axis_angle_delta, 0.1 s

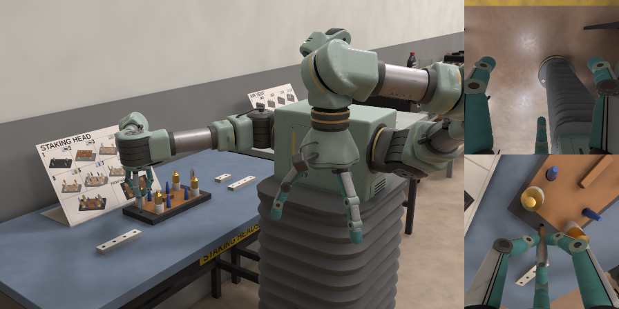R 176 -641 96, 0 0 -100, -18 98 0, 9, tips 0 -12 146, 11 6 146, -12 7 146. L 486 229 366, 0 0 -100, 51 -86 0, 142, tips 0 82 147, 71 -41 147, -71 -41 147. Base. Camera 1139 570 698, -74 -61 -30, -63 77 -2

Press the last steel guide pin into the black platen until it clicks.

right position: 0.0 -0.1 -0.1; rotation: -0.50 0.70 0.51 0.1; gripper: 0.0; thumb: 0.0 1.8 -1.0; index: -2.1 -1.3 -1.5; middle: 2.1 -1.2 -1.4
left position: 0.0 0.0 0.0
base: 0.0 0.0 0.0
